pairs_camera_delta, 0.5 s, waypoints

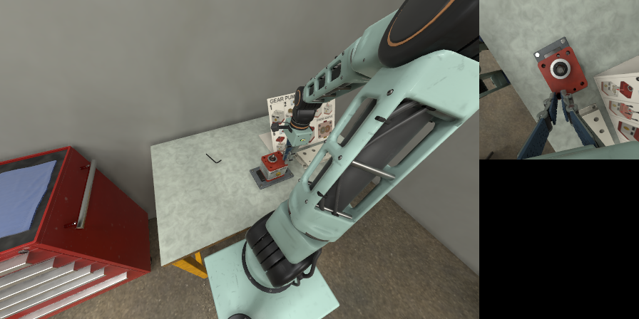R 207 -5 694, 0 64 77, -19 -75 63, 11. Base. Camera 662, 0 -65 -76

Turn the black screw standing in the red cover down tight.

rotation rx=-0.1 ry=+43.6 rz=+52.3 grip=-11 | base forward=+0 left=+0 turn_left=+0.0
